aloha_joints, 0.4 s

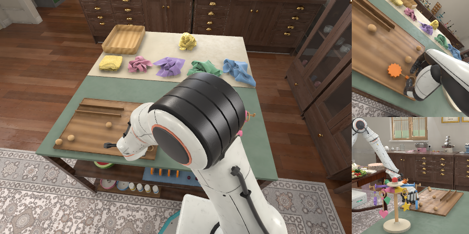R joints -63 29 123 -89 36 120, 385 426 804, 0 0 -100, 99 11 0, 10, tips 24 44 154, 25 89 156, 9 62 105, -14 57 94, -30 56 85. Torso joints 523. Base. Camera 13 177 1587, 60 15 -79, 25 -97 0
[-1.106, 0.504, 2.142, -1.548, 0.621, 2.088, 0.07, 0.024, 0.044, 0.154, 0.025, 0.089, 0.156, 0.009, 0.062, 0.105, -0.014, 0.057, 0.094, -0.030, 0.056, 0.085, 0.523, 0.000, 0.000, 0.000]

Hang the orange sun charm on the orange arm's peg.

[-1.107, 0.560, 2.126, -1.626, 0.614, 2.183, 0.08, 0.024, 0.044, 0.154, 0.025, 0.089, 0.156, 0.009, 0.062, 0.106, -0.014, 0.057, 0.094, -0.030, 0.056, 0.084, 0.523, 0.000, 0.000, 0.000]
